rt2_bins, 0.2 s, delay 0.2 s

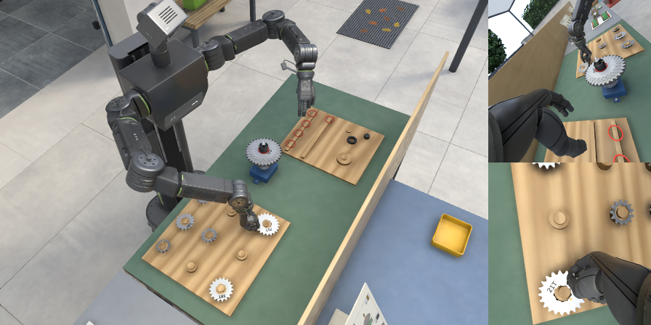R 604 -108 43, 51 58 -64, -42 -48 -77, 0, tips 17 54 94, 17 61 105, 2 63 108, -8 27 57, -17 28 51. L 454 296 212, 0 1 -100, -67 74 1, 49, tips 13 -8 104, 20 -70 105, 5 -70 105, -8 -34 55, -18 -33 49. Base. Camera 1067 -626 1259, -45 44 -78, 74 67 -4

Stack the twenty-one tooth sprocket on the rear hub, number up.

0 128 127 130 138 119 128 254 128 128 128 128 128 128 128 128 128 128 128 128 128 128 128 128 128 128 128 128 128 100 128 128 128 128 128 128 128 128 128 128 128 128 128 128 128 128 128 128
